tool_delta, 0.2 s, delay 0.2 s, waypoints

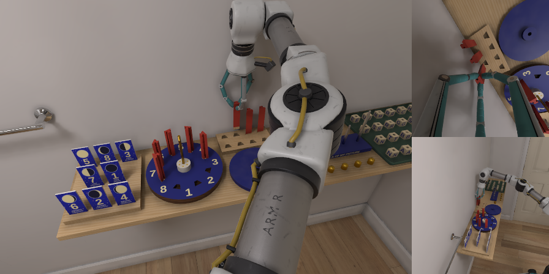R 75 447 700, -4 98 20, -76 10 -65, 9, tips 0 -11 198, 7 5 199, -11 7 199. Base. Camera 592, -4 64 77, 100 7 0

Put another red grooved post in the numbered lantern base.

R516527494500500501507t500519493i476485487m525486489 B500500500
